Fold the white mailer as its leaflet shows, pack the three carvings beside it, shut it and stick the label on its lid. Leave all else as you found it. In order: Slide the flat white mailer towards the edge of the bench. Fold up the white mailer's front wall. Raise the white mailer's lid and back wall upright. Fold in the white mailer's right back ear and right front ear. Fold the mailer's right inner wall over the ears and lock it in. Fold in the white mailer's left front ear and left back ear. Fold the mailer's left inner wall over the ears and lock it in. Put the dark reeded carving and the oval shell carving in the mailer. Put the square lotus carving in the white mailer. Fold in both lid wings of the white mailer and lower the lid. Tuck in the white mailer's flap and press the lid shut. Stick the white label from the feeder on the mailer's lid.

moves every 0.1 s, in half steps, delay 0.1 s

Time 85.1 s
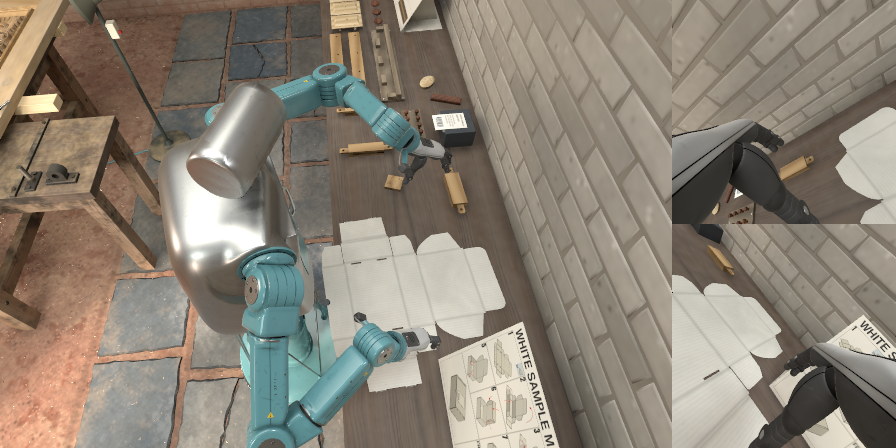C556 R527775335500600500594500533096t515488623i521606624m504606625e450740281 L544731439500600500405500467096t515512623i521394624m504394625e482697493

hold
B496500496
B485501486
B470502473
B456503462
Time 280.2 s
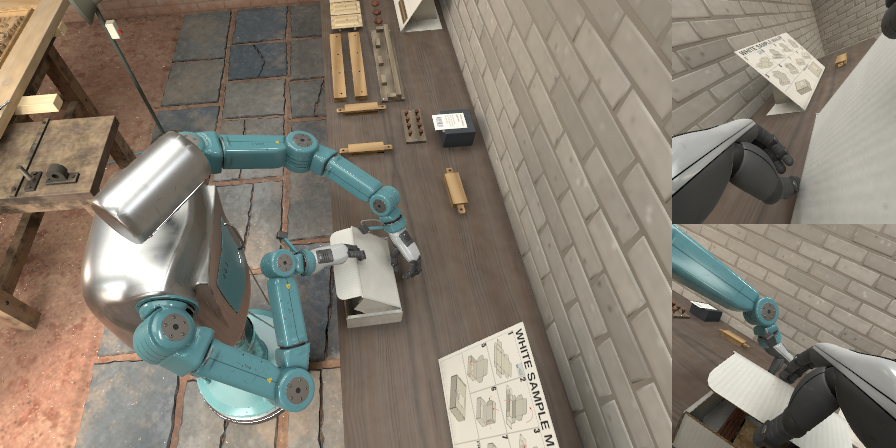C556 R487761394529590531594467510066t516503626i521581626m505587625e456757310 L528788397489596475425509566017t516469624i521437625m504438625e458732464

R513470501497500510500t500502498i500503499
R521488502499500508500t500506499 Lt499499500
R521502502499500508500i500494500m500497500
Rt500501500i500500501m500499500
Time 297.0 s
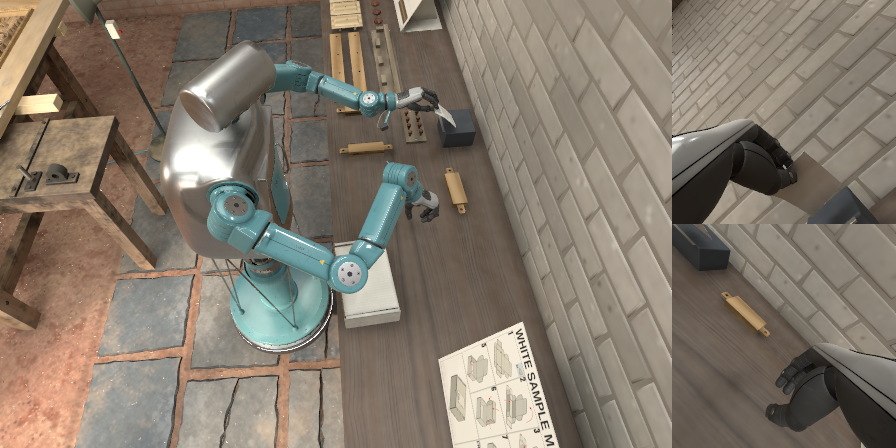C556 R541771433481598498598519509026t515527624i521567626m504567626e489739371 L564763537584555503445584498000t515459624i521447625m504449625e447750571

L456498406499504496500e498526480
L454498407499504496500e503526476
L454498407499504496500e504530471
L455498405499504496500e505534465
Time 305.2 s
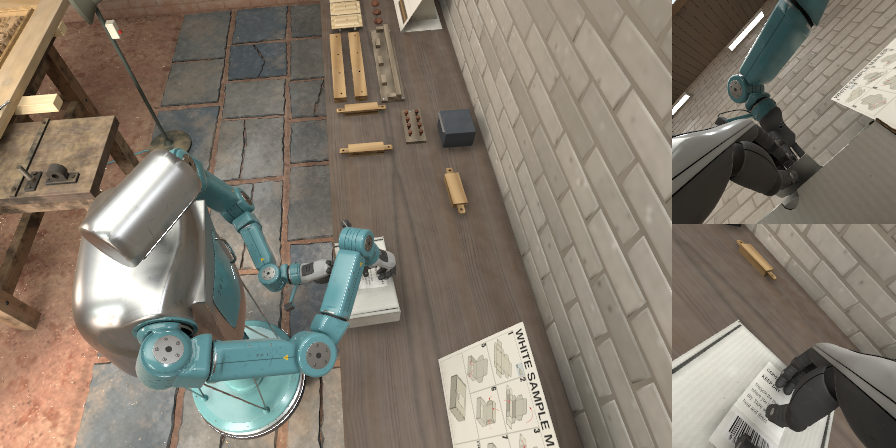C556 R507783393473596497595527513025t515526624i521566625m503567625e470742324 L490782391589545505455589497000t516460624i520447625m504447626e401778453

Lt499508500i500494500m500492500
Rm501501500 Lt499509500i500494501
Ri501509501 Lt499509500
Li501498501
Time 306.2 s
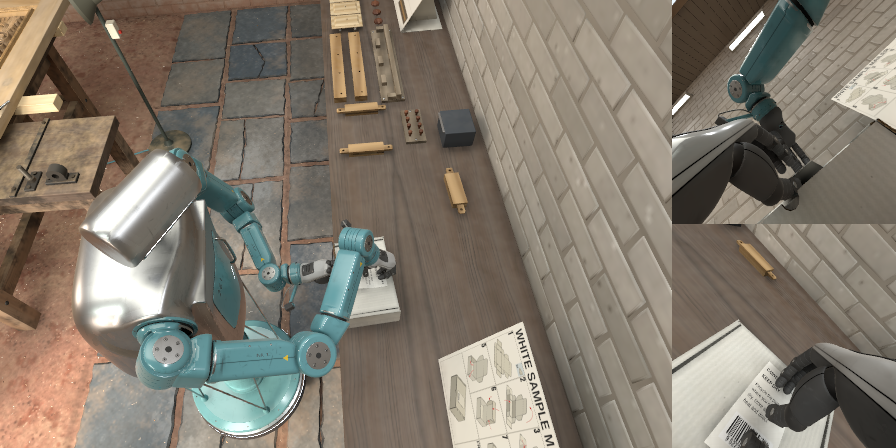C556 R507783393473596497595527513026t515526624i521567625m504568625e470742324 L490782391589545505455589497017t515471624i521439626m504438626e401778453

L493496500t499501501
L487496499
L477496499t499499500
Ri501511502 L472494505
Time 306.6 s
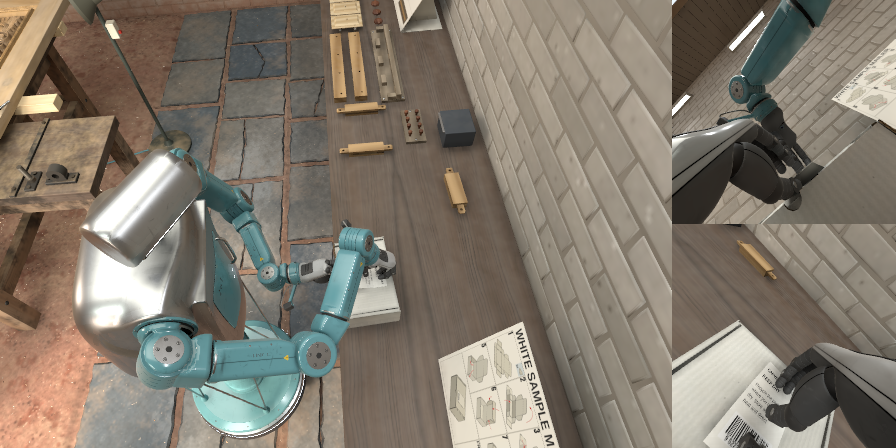C556 R507783393473596497595527513025t515526624i521566625m504567625e470742324 L489782392589545506455589497019t515472625i521439626m504438626e401778453

Ri501512502m499500500 L469494519t500498499
L473494546t501498499
L478494569
R500504497 L487490590t500499500e477464582
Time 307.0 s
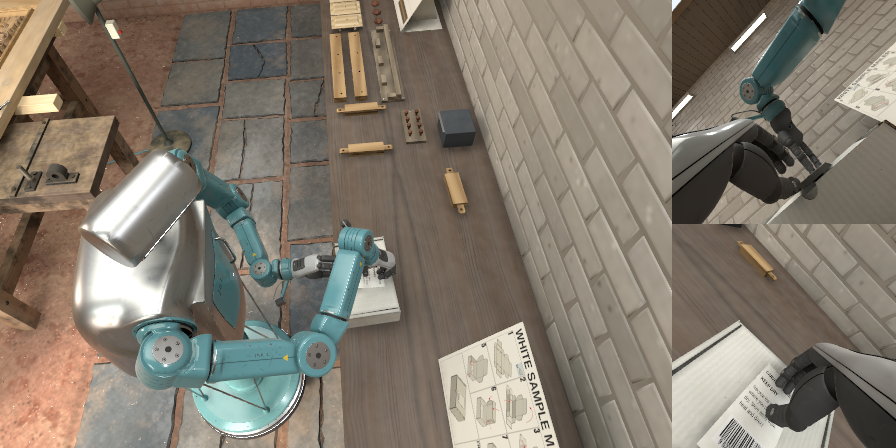C556 R507783393473596497595527513026t515526624i521567625m504568625e470742324 L483780396589545505455589497016t515470625i521439626m504438626e396777459

R499496498499500498500m501500500 L497488600t500499500
R496490498500500493500 L502488604
R489488498500500490500i500506501 L504488603
R472490495502500486500i500497500e499506478 L502488597
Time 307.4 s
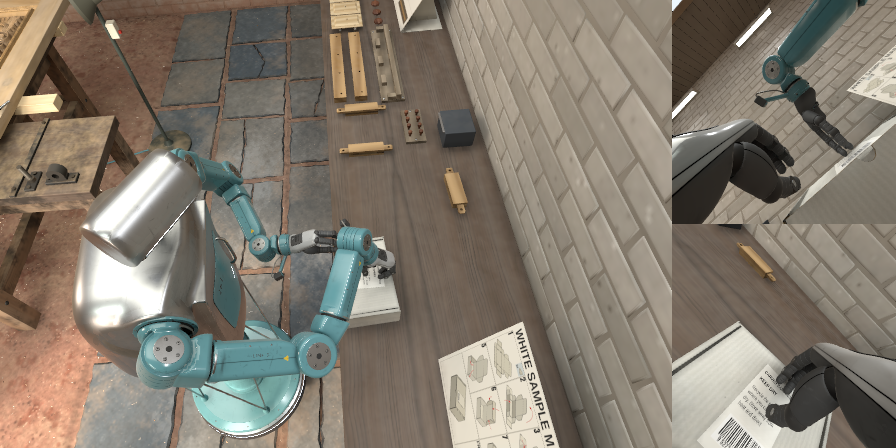C556 R507782393475597497596525513030t515526624i522576627m504568625e470742324 L482778416589546505455589497015t515469624i521439626m504438626e391769476

R457496494502500482500i499492499 L501490585500500500500
R455502492502500482500i499491498 L500494552
R464506494501502484500 L501498519
R480510497502500489500 L501500502
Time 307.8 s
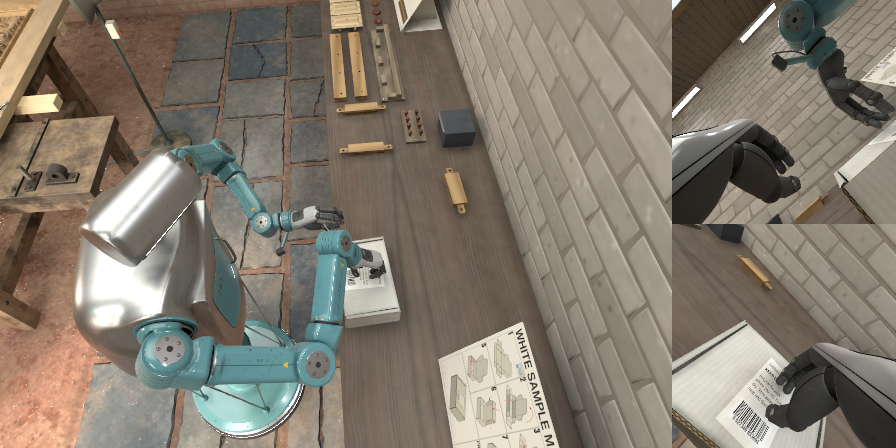C556 R500781392487599498598513514028t515526624i521570626m504568625e469745319 L482776433589546505455589497015t515468624i521439626m504438626e386758488

R493512500
R498512501500500497500
R500514500
R500512500
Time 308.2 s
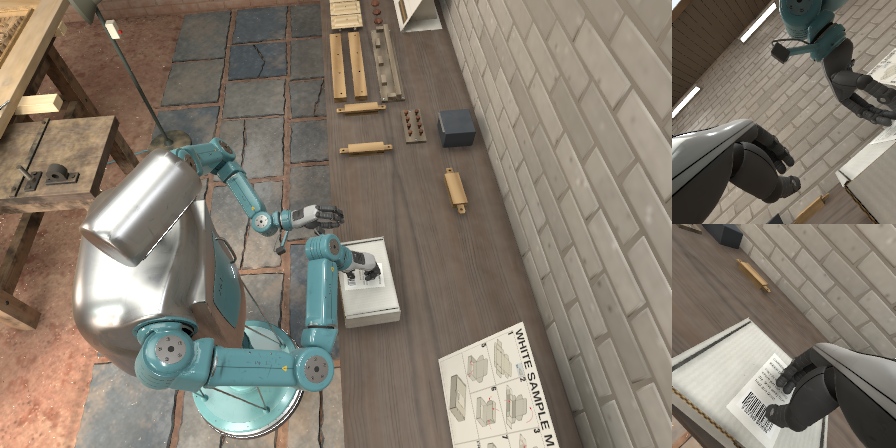C556 R498783392493600499599507513027t515526624i521568625m504568625e467747317 L482776433589546505455589497015t515468624i521439626m504438626e386758488

R500510500500500497500
R497508500500500490500
R496508498501500484500
R494508499503500480500i501500501
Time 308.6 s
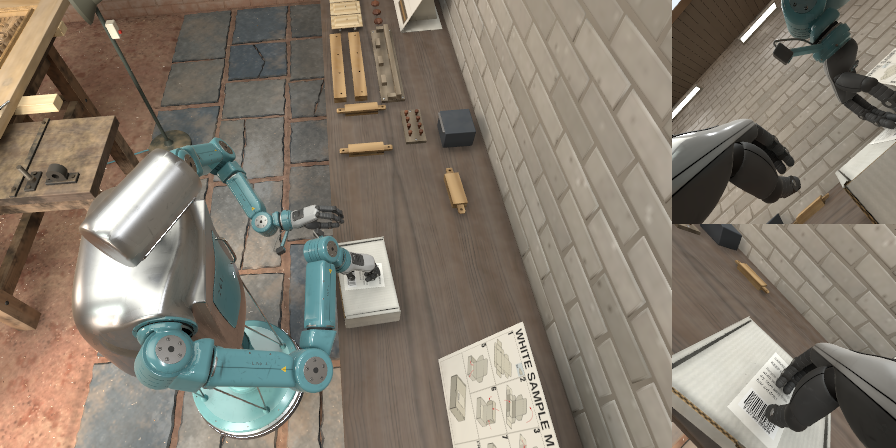C556 R498785392497600500599503513026t515526624i521567625m504567625e467748317 L482776433589545505455589497015t515468624i521439626m504438626e386758488

R494506499503500480500
R497506500501500487500
hold
Rt501499501
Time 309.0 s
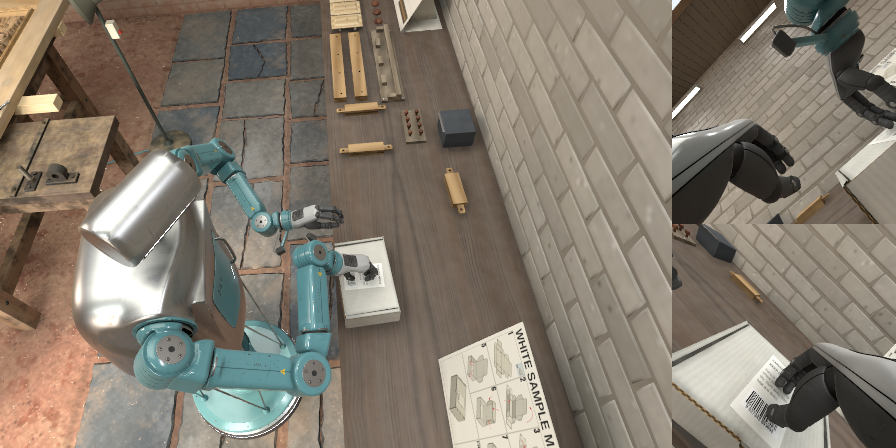C556 R497785392509600502599490513025t514527624i522567626m504567625e466750315 L482776433589545505455589497015t515468624i521439626m504438626e386758488

hold
R502506499t502496501i499503500m500503500 Lt500502500i500497500m500498500
R502500499t502490500i499509499m500508500 Lt500508500i500492500m500492500
R500490497t502482500i500514500m500513500 Lt500513500i500487500m500487500
R500478490t501481500i500511500 Lt500512500i500488500m500488500
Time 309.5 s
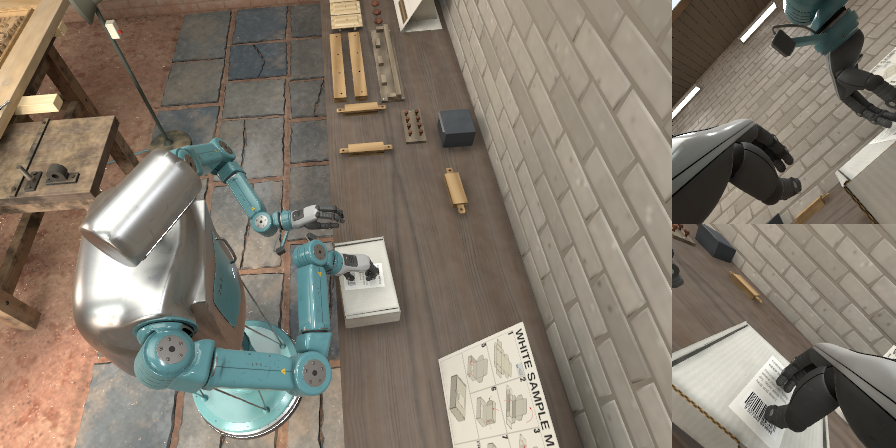C556 R497784392509600501599491513036t516522625i521572625m504573625e466750315 L482776433589546505455589497024t515473624i521434626m504434626e386758488

R503468476t500491500e511484478
R505464448t499500500e512482450
R506462422e507482427
R507458409t499503500e502482416
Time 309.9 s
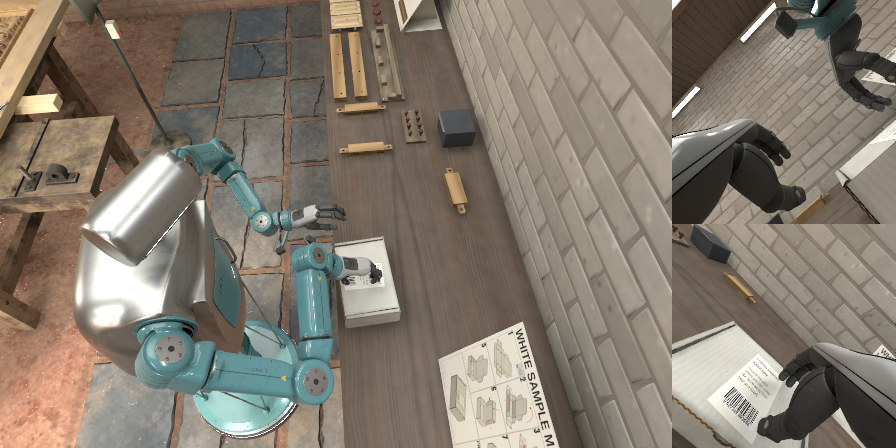C556 R498778384510599501599490513056t516510625i521581626m504581625e468747310 L482776433589546505455589497043t515482624i521424626m504424626e386758488

R508458407e495478413
R508458407e491476414
R507460409e486472414
R506462415
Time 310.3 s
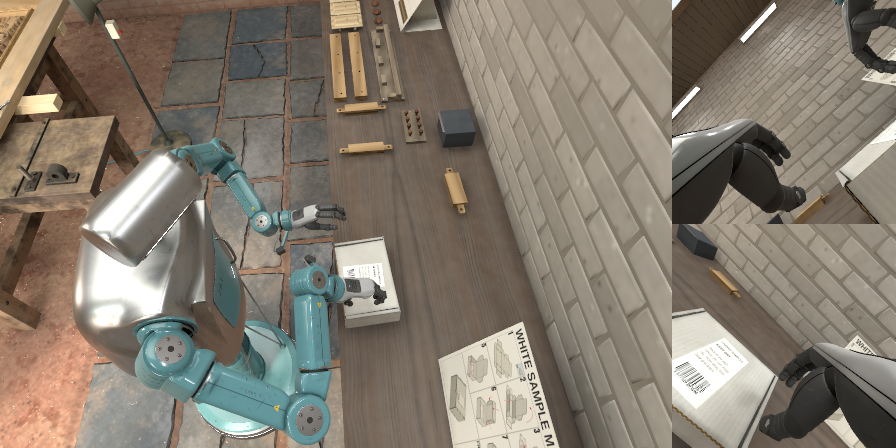C556 R499769364510599502599490513054t515512625i521581626m504581625e467743292 L482776433589545505455589497044t515482624i521424626m504424626e386758488

R506466425
R505480455
R501494484
hold
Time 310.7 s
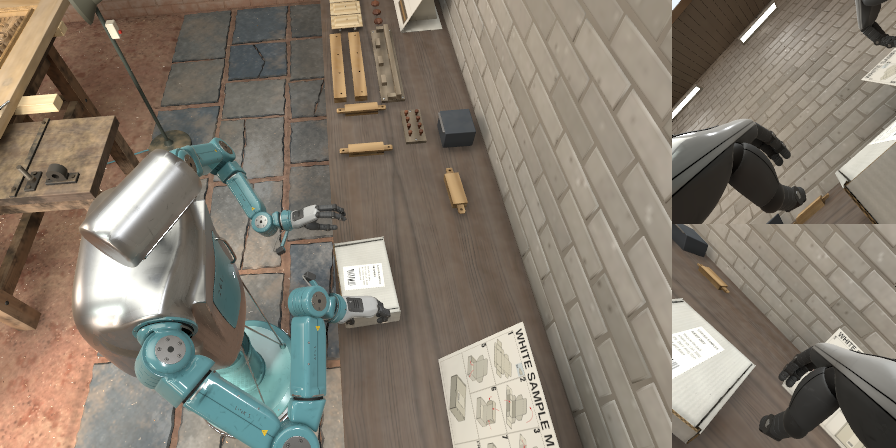C556 R500763352510600502599490513054t515512625i521581626m504581625e463738278 L482776433589545505455589497044t515482624i521424626m504424626e386758488

hold
L495492528t500502500i500498500m500498500
L489484557t500508500i500493500m500493500e484450540
L484480575i500492500m500492500
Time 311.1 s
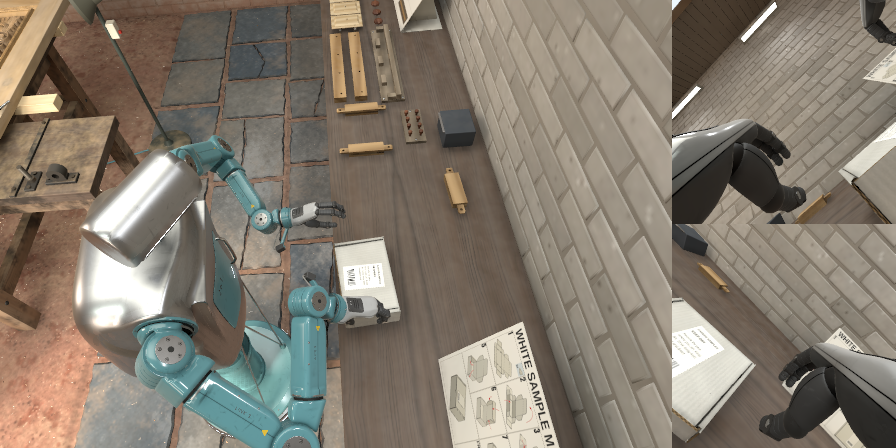C556 R500763352510600501599490513054t515512625i521581626m504581625e463738278 L481775437589546505455589497046t515483624i521423626m504423626e386757489

L485480579
L485480576
L487482568
L493488542
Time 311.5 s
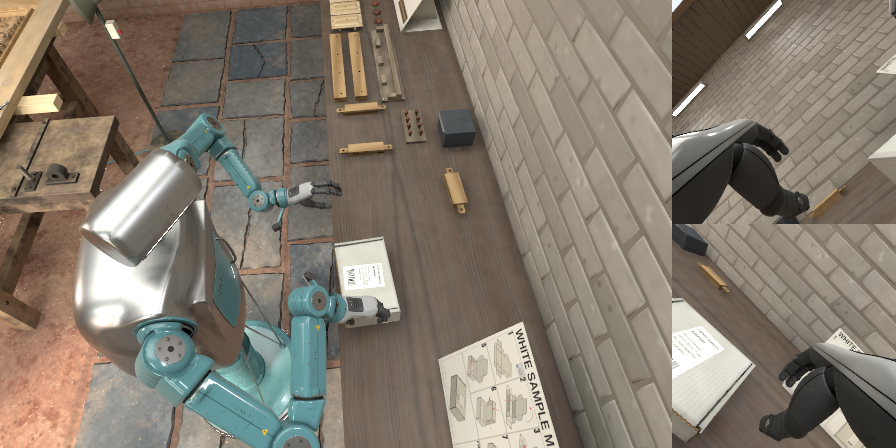C556 R500763352510600501599490513054t515512625i521581626m504581625e463738278 L478771453589546505454589497059t515490624i521416626m504416626e380742499

hold
hold
L500500500
hold
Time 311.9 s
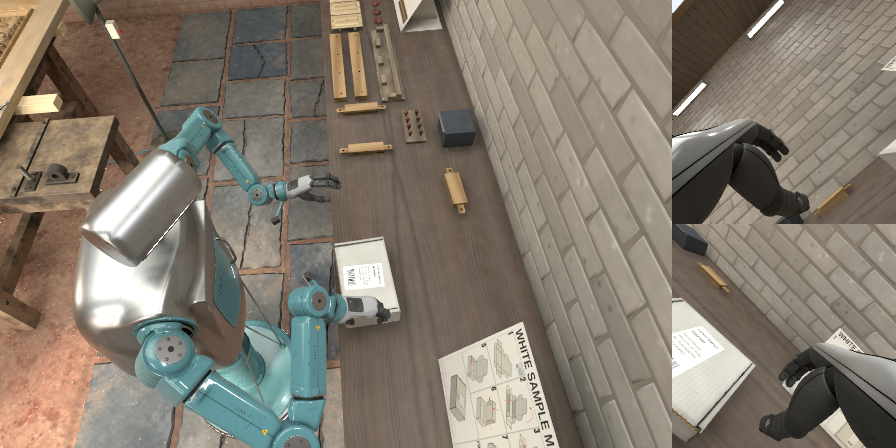C556 R500763352510600501599490513054t515512625i521581626m504581625e463738278 L478770456589546505454589497060t515490624i521416626m504416626e379738501

hold
hold
hold
hold
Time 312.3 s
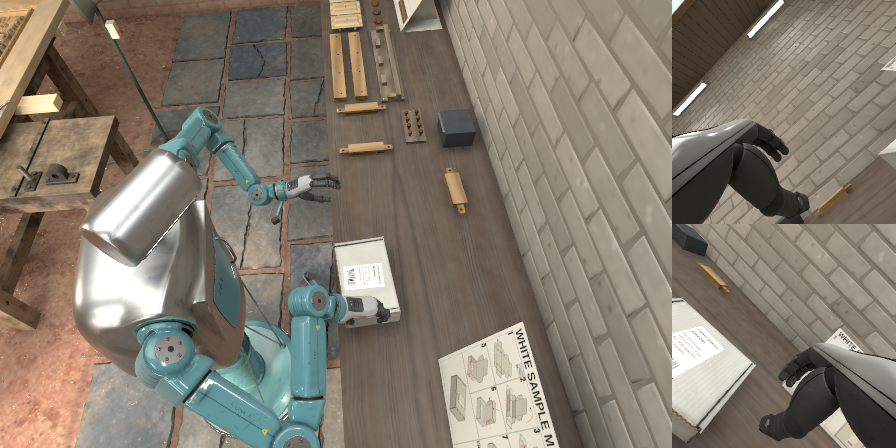C556 R500763352510600501599490513054t515512625i521581626m504581625e463738278 L477770457589546505455589497060t515490624i521416626m504416626e379738501

hold
hold
hold
hold
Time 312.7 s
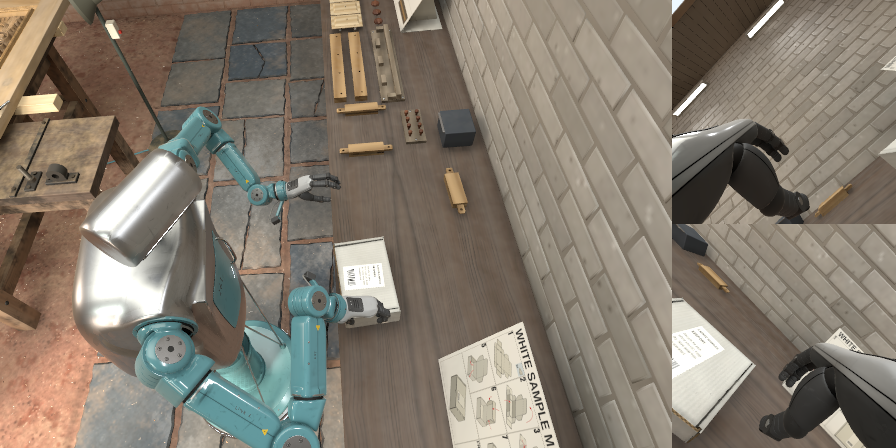C556 R500763352510600501599490513054t515512625i521581626m504581625e463738278 L477770457589546505455589497060t515490624i521416626m504416626e379738501

done
